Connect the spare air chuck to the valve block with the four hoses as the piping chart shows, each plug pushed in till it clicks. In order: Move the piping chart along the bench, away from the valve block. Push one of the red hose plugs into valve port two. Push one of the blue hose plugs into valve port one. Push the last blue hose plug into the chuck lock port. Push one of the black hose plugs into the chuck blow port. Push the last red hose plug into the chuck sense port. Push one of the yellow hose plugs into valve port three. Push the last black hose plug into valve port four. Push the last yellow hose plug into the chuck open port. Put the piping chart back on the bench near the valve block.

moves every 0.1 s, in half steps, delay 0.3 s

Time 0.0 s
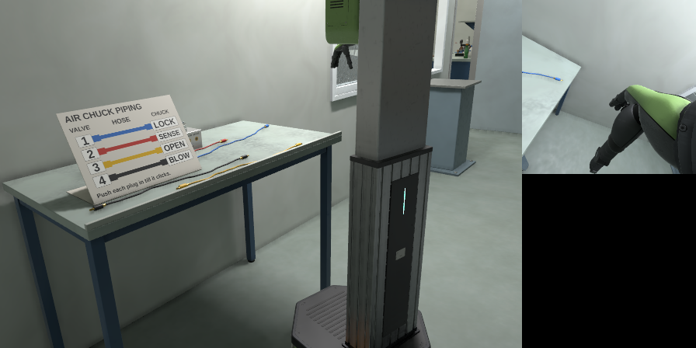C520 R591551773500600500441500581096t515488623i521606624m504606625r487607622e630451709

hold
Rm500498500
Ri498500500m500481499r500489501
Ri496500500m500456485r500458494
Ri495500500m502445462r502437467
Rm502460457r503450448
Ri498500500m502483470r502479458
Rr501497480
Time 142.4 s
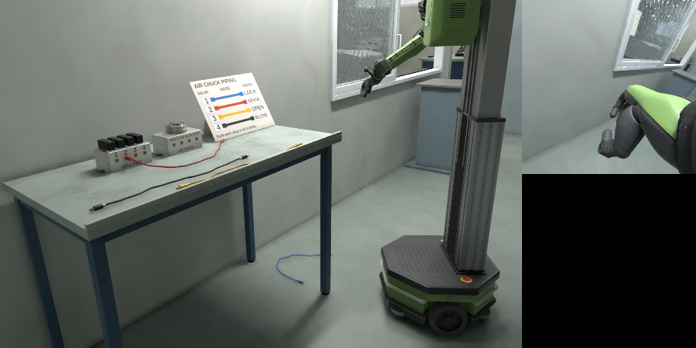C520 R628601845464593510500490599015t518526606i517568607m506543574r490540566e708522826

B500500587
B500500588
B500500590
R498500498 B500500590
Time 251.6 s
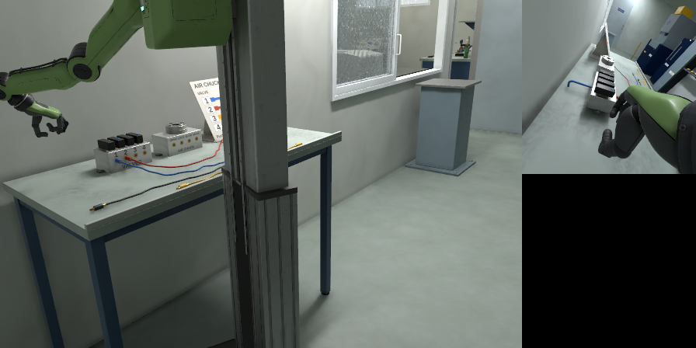C520 R319584600494599516584496555014t517526606i517567608m506544574r490540566e372523568

R502500501 B496500438
B496500432
B496500426
B496500422
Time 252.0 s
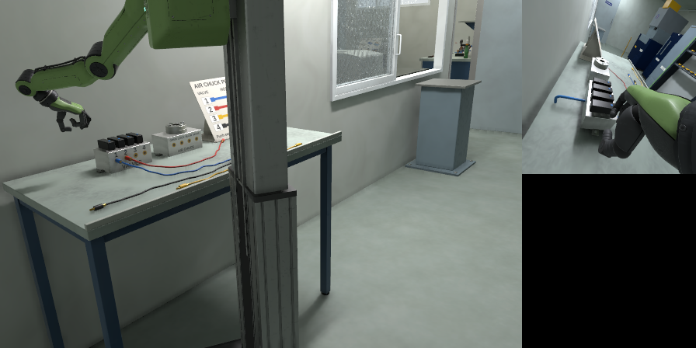C520 R331584616496599516589496545014t517526606i517567608m506544574r490540566e381523581

B496500417
R500500500 B496500415
B495500413
B495500413
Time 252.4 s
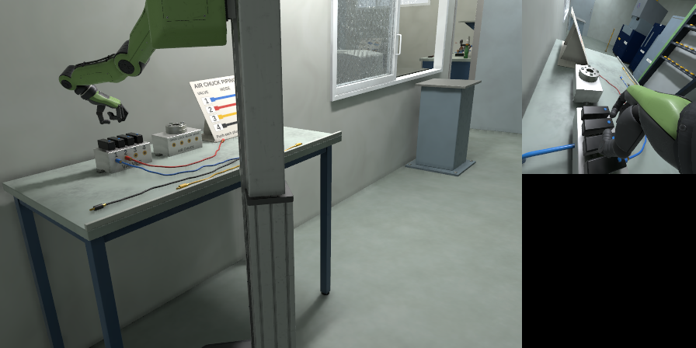C520 R360584645500599517597496524014t517526606i517567608m506544574r490540566e399523597

R502498499 B495500413
B496500415
B496500417
B496500421
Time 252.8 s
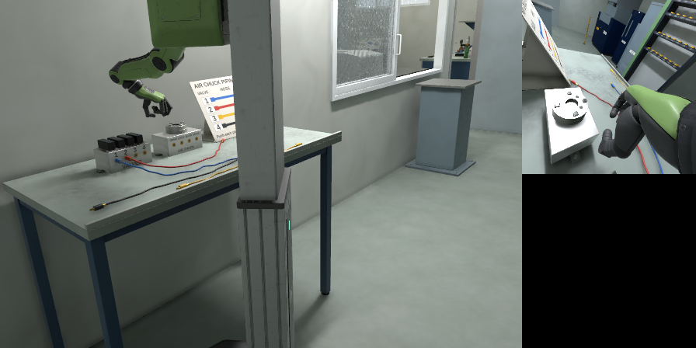C520 R398584668504599516600496500014t517526606i517567608m506544574r490540566e424522612

B496500425
B496500431
R500498498 B496500437
R498498498 B497500445
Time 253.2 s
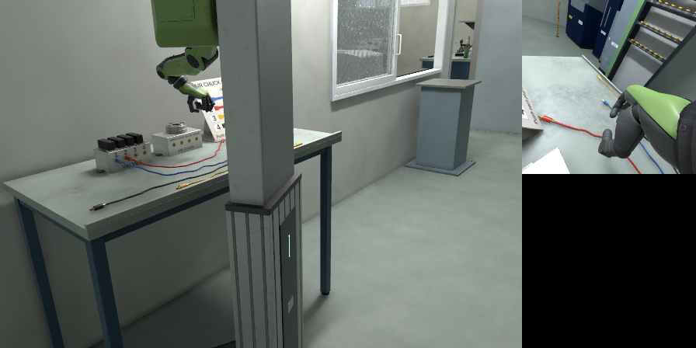C520 R439584681508599515597496476014t517526606i517567608m506544574r490540566e451522620

B497500453
B498500461
R498500499 B498500470
R498500499 B499500479
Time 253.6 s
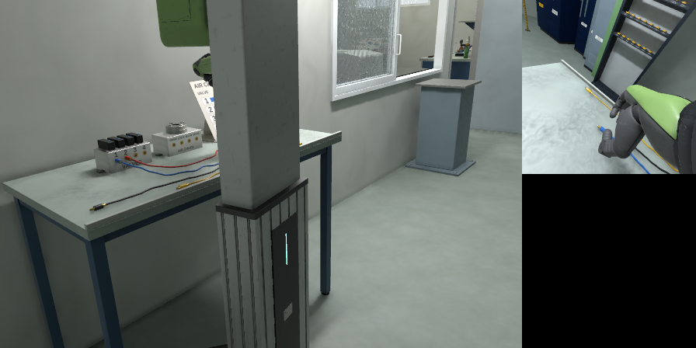C520 R469584683510599513592496460014t517526606i517567608m506544574r490540566e473522622

B499500489
R495498497
hold
hold
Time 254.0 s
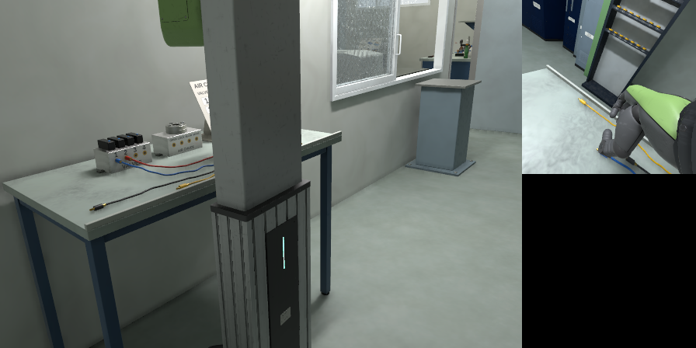C520 R488584682511599512587496451014t517526606i517567608m506544574r490540566e484522621

R502500499
hold
hold
hold
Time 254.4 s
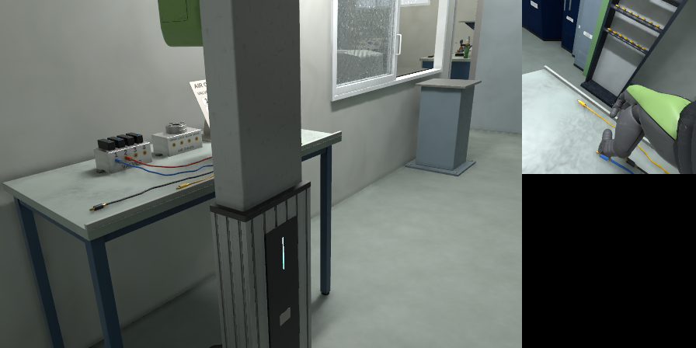C520 R489584682511599512586496450014t517526606i517567608m506544574r490540566e485523621

hold
R500508500e500510500
R500524500e500524500
R500542500e498538501
R498554501e497544499
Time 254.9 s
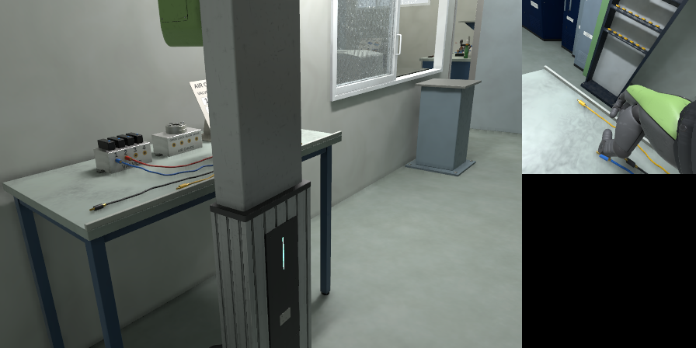C520 R490584682511599512586496450014t517526606i517567608m506544574r490540566e485523621

R498556501e497548499
R498552501e497548499
R500546500e500546500
R500542500e502546499
